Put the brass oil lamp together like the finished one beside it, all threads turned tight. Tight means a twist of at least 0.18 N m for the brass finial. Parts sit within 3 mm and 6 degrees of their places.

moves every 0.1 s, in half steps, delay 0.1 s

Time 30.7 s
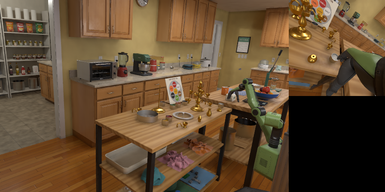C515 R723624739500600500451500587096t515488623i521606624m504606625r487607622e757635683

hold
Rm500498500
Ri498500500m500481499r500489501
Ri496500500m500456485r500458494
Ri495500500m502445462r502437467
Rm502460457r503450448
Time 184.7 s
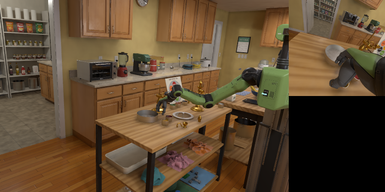C515 R537624622479597490457500590059t515510624i524584625m507584625r490540566e625601629

hold
R497502500500500500500
hold
hold
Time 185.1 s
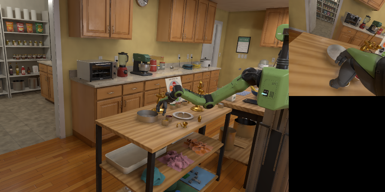C515 R537625621479597490455500590059t515510624i524584625m507584625r490540566e625601628

hold
B494500502
B483500507
B470500512
B459499517
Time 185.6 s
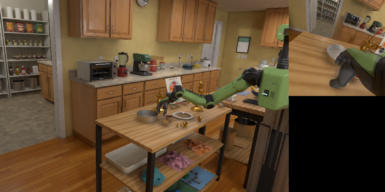C515 R539625621480597490455500589059t515510624i524584625m507584625r490540566e627601629

B449499520
B442499523
R502498499 B436499524
B432498527
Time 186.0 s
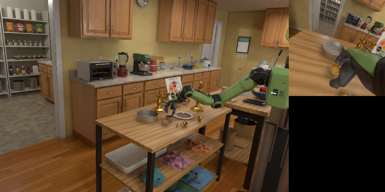C515 R556625621480597489450500586059t515510624i524584625m507584625r490540566e641601634

B431498527
B432498526
B436499524
B442499522
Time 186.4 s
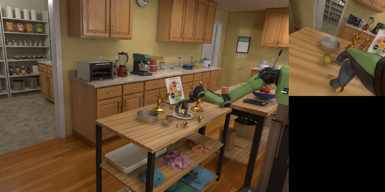C515 R578624622481597487443500582059t515510624i524584625m507584625r490540566e661601641

B451499519
B460499516
R496504498 B471499511
B484500506
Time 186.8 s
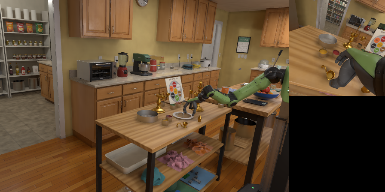C515 R592624624482597486439500579059t515510624i524584625m507584625r490540566e675601648

R497502500
hold
hold
hold
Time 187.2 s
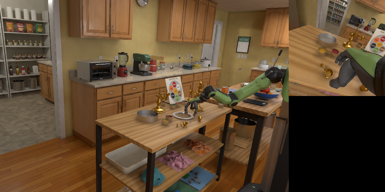C515 R593625625482597486438500579059t515510624i524584625m507584625r490540566e678601650

hold
hold
hold
hold
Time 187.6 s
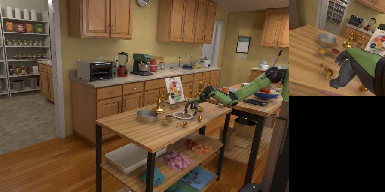C515 R594624625482597486438500579059t515510624i524584625m507584625r490540566e678601650

hold
hold
R510516503502498503500
R515532504502494506500
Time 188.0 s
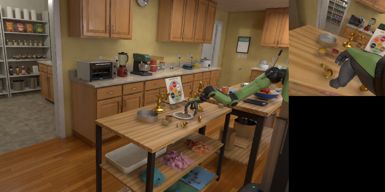C515 R594624625482597486438500579059t515510624i524584625m507584625r490540566e678601650

R511548502501494502500
R499548498498498497500
R495534496
R496514495499500498500
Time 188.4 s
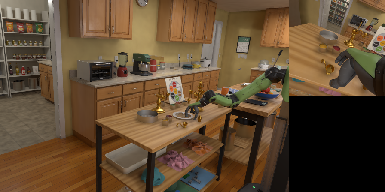C515 R595634625482597485436499577059t515510624i524584625m507584625r490540566e682605652

hold
hold
hold
hold
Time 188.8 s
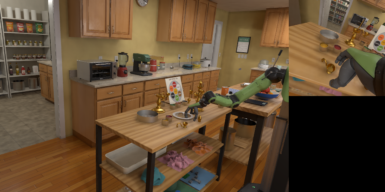C515 R595634625482597485436500577059t515510624i524584625m507584625r490540566e682605651

hold
R472514509502496499500
R448530517502494499500
R452540516500492500500
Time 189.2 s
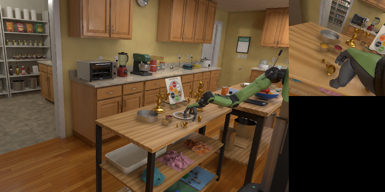C515 R590637627483597485434500575059t515510624i524584625m507584625r490540566e680603649

R473542508500492500500
R491536504500494500500
R498528501498496501500
R503516500
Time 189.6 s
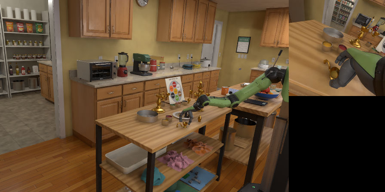C515 R586644628484597484431500572059t515510624i524584625m507584625r490540566e679603648

R502506499500498500500
R500500500
Rt500504500i499495500m500496500
Rt500505500m500495500
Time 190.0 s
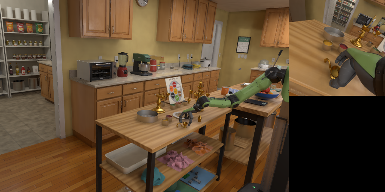C515 R586646628484597484430500572059t515510624i524584625m507584625r490540566e680604648

Rt500505500i500495500m500495500
Rt500504500i500495500m500495500
Rt500504500i500495500m500495500
Rt500504500i500496500m500495500
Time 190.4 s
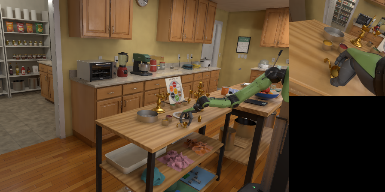C515 R586646628484597484430500572044t515516624i524576625m507576625r490540566e680604648

Rt500504500i500496500m500495500
Rt500504500i500496500m500495500
Rt500504500i500496500m500495500
Rt500504500i500496500m500495500
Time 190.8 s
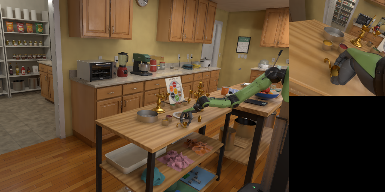C515 R586646628484597484430500572036t515520624i524571625m507570625r490540566e680604648

Rt500499500i500496500m500495500
Rt500502500i500499500m500499500
Rt500508499i500499500m500498499r500500499
Rt501514497i499497499m500497498r500500497
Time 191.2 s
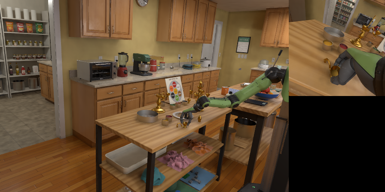C515 R586646628484597484430500572034t515520625i524569625m507568626r490540566e680604648

Rt501514497i499495499m499494498
Rt501514497i499493498m499492497r500500497
Rt501512498r500500497
hold
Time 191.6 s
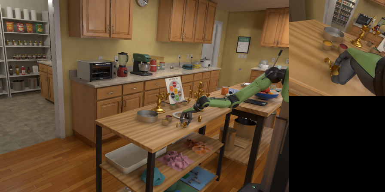C515 R586646628484597484430500572030t515523624i523569625m506568625r490540562e680604648

Rr500500497
R500496500
R500480500500502500500t500513497m500493498r500501497
R500462500500506500500
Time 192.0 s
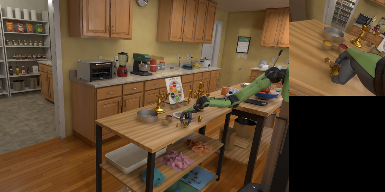C515 R586646628484597484430500572031t516523624i523568625m506568625r490540559e680604648

R499438498500508500500
R499420498500510500500r500501499
R495402496501508502500
R491390494
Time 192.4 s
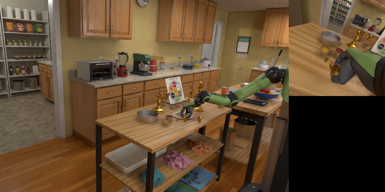C515 R586632628483597486435500576030t515523624i523568625m506568625r490542557e677601648

R491384494r500501499
R494382499500502500500
R501382502
R507386502
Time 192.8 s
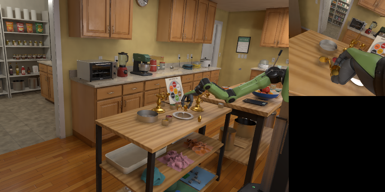C515 R584609627482597486436499577030t515523624i523568625m506568625r490543556e671593646

R511396504
R512414506499500498500
R508450504
R503482500
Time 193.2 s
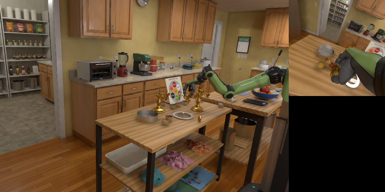C515 R586589628483597486437500577030t515523624i523568625m506568625r490543556e665585644

hold
R500500500
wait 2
R502494499
R502482499e500484500
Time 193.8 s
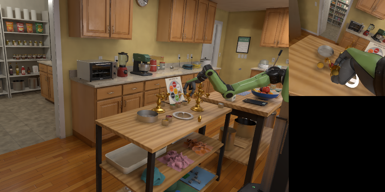C515 R586588628483597486436500577030t515523624i523568625m506568625r490543556e665584644

R500464500e500466500
R500450500e500454500
R502444499t499513497e497450500
R502446499e500452500
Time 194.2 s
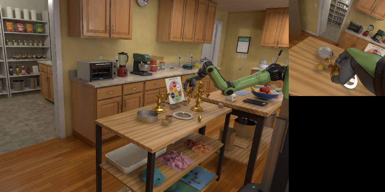C515 R586580628483597485436500577030t515523624i523568625m506568625r490543556e664578644

R500454500e500454500
R500466500e504462502
Re504478502
hold
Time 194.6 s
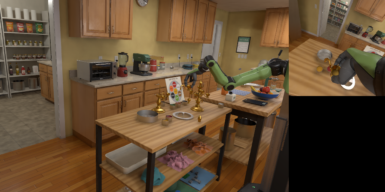C515 R586572628483597486436500577030t514523624i523568625m506568625r490543556e664568644

hold
hold
R500496500
hold
